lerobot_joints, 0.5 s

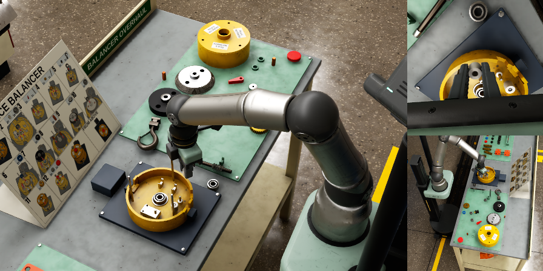R joints -72 25 -71 118 28 57 115, 442 92 1025, 0 0 -100, -78 62 0, 17. Torso joints 525. Camera -28 951 2236, 29 -60 -74, -91 -42 -1
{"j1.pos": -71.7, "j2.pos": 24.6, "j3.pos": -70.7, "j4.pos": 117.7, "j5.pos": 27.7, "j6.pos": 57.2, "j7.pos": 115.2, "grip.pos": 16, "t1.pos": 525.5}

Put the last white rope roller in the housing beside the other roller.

{"j1.pos": -78.4, "j2.pos": 26.3, "j3.pos": -69.9, "j4.pos": 117.0, "j5.pos": 29.6, "j6.pos": 57.0, "j7.pos": 123.5, "grip.pos": 0, "t1.pos": 525.5}
